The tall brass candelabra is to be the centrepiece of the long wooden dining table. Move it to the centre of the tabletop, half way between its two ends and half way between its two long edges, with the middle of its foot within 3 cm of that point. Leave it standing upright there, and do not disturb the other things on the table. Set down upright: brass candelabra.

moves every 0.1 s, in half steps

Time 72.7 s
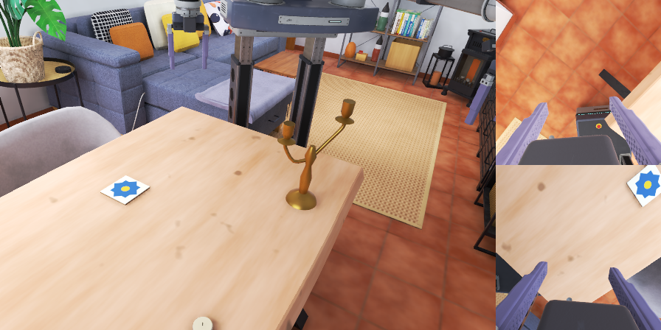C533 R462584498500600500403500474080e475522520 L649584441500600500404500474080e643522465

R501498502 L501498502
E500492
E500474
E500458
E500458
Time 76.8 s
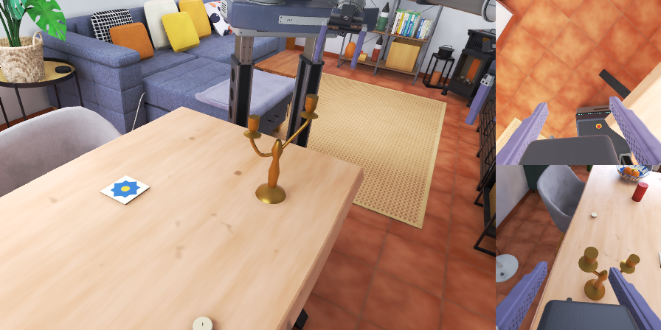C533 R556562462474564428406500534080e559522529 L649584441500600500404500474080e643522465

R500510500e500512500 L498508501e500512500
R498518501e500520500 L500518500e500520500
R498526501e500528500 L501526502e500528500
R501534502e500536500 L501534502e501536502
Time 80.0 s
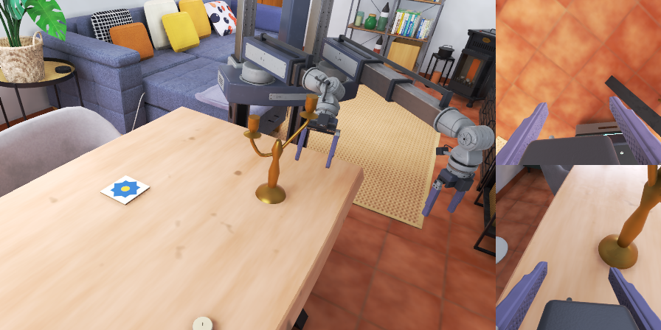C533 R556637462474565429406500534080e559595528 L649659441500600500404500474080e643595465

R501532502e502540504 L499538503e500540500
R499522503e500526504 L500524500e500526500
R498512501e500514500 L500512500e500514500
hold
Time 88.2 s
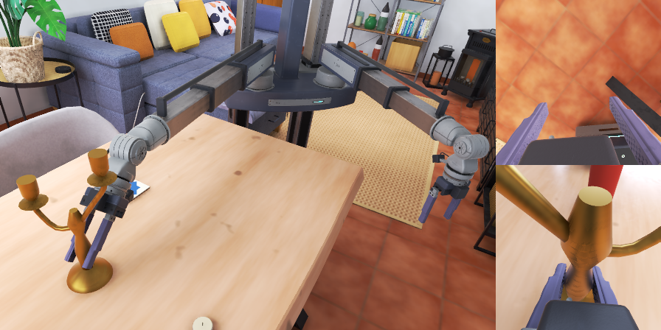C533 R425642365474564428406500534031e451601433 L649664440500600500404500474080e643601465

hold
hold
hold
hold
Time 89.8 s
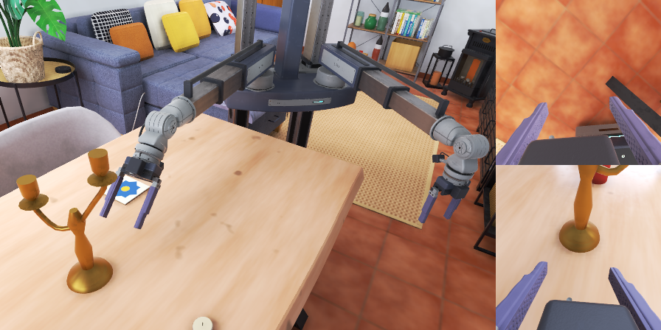C533 R437642397474564428406500534080e463601465 L649664441500600500404500474080e643601465

hold
hold
hold
hold
hold
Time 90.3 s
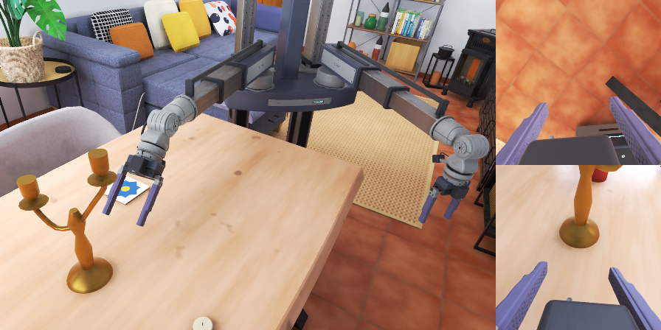C533 R437642398474564428406500534080e463601466 L649664441500600500404500474080e643601465

hold
R501496502
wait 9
R503496501
hold
R501496502
hold
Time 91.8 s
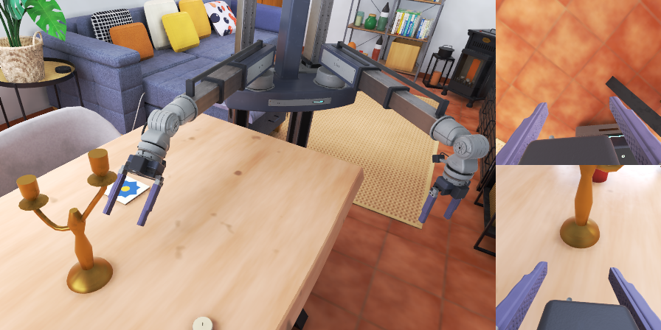C533 R438642398474564428406500534080e464601466 L649664441500600500404500474080e643601465

hold
hold
hold
hold
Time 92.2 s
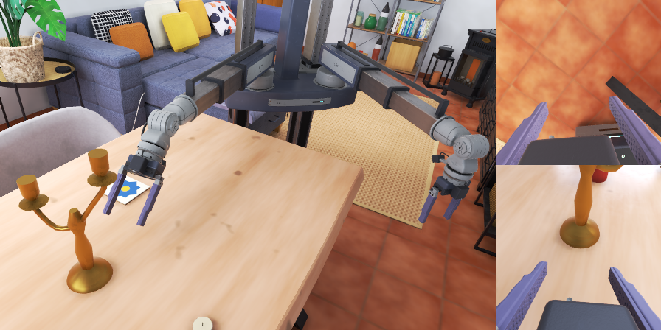C533 R437642398474564428406500534080e464601466 L649664441500600500404500474080e643601465

done
